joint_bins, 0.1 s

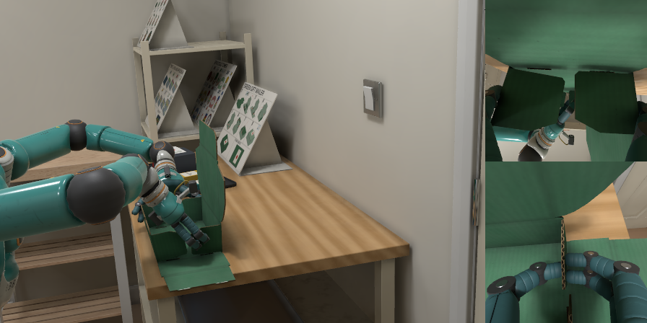R joints 121 63 -84 119 -117 78 -1, 573 -104 35, 60 1 -80, -1 -100 -2, 0, tips 0 -10 128, 12 6 130, -12 6 130. L joints 99 78 -75 96 -26 50 12, 535 105 43, -2 -88 -48, 100 -2 -1, 126, tips 0 92 134, 12 -85 139, -12 -98 132. Torso joints 371. Base. Camera 390 -1341 539, 22 94 -25, 97 -24 -6

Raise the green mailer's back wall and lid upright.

128 128 128 128 128 128 128 0 128 128 128 128 128 128 128 128 128 128 127 128 127 128 129 128 255 128 128 128 128 128 128 128 128 128 128 128 128 128
